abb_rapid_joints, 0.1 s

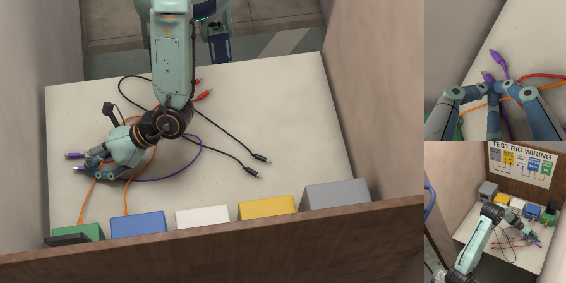R joints 9 43 98 -75 50 -40, 498 -278 17, 4 -77 -64, -3 64 -77, 1, tips 0 -11 144, 7 1 145, -7 0 145. Torso joints 266. Base. Camera 1126 -98 1328, -44 6 -90, 16 99 -1
MoveAbsJ [9.3,42.9,98.2,-74.9,49.6,-40.3], vmax, fine, tool0;
g_MoveTo 0.8;
Set_thumb [0.0,-10.8,144.5];
Set_index [7.1,1.1,145.3];
Set_middle [-7.2,0.3,145.3];
Set_torso [266.0];
Set_base [0.0,0.0,0.0];

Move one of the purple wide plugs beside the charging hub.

MoveAbsJ [9.3,42.4,98.5,-74.8,49.5,-40.5], vmax, fine, tool0;
g_MoveTo 0.0;
Set_thumb [0.0,-9.1,143.7];
Set_index [0.2,0.2,142.0];
Set_middle [-0.2,-0.2,142.0];
Set_base [0.1,0.0,0.0];
